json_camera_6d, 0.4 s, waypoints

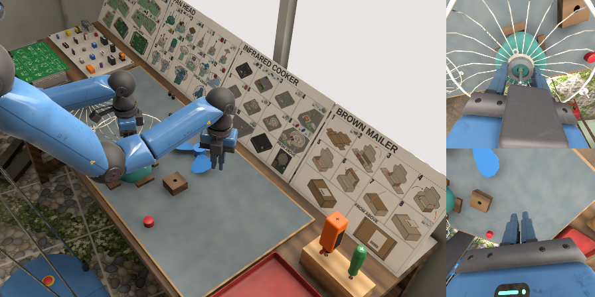R -15 42 1339, -3 71 70, 98 15 -11, 10. L -284 -16 1438, -4 72 70, 21 69 -70, 51. Base. Camera 1131, 3 -72 -70
{"right": {"position": [-0.015, 0.042, 1.339], "rotation": [0.186, -0.682, 0.707, 0.982, 0.154, -0.110], "gripper": 0.010}, "left": {"position": [-0.284, -0.016, 1.438], "rotation": [0.978, -0.117, 0.175, 0.207, 0.688, -0.696], "gripper": 0.051}, "base": [0.000, 0.000, 0.000]}

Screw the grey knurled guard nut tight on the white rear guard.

{"right": {"position": [-0.014, 0.042, 1.339], "rotation": [0.186, -0.682, 0.707, 0.982, 0.155, -0.110], "gripper": 0.010}, "left": {"position": [-0.283, -0.015, 1.438], "rotation": [0.732, 0.490, -0.473, -0.680, 0.489, -0.547], "gripper": 0.045}, "base": [0.000, 0.000, 0.000]}
